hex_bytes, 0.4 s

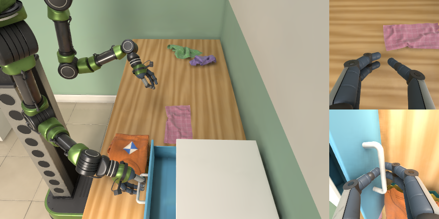R -117 905 524, 43 90 -2, -90 44 3, 5, tips 0 -15 144, 12 6 146, -12 7 146. L -73 832 1113, 56 83 -1, -13 7 -99, 15, tips 0 17 145, 12 -16 146, -12 -16 146. Base. Camera 1765, -1 67 74, 100 1 0

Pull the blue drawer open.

7FD82E7EA800800800FFF800800800800800800800800800800800800800800800E0F800800800800800800800800800800800800
